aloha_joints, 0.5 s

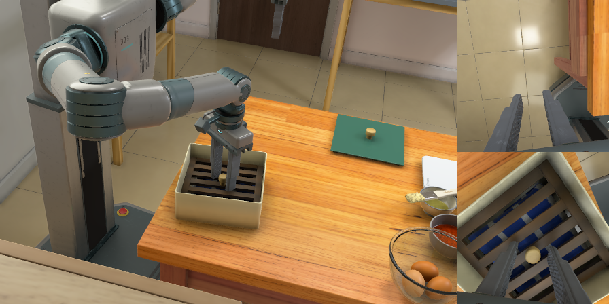R joints 114 45 -113 123 -78 77 11, 500 -214 60, 0 0 -100, -89 46 0, 47. L joints 119 83 -92 127 -71 108 -120, 386 449 162, 0 0 -100, 22 -98 0, 32. Torso joints 651. Base. Camera 886 -1200 917, -29 75 -59, 91 40 7
[2.072, 1.447, -1.611, 2.222, -1.235, 1.889, -2.096, 0.25, 1.997, 0.785, -1.965, 2.142, -1.359, 1.341, 0.185, 0.37, 0.651, 0.000, 0.000, 0.000]

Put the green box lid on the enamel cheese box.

[2.065, 1.386, -1.652, 2.191, -1.255, 1.841, -2.053, 0.28, 2.042, 0.783, -1.958, 2.131, -1.308, 1.364, 0.167, 0.44, 0.651, 0.000, 0.000, 0.000]
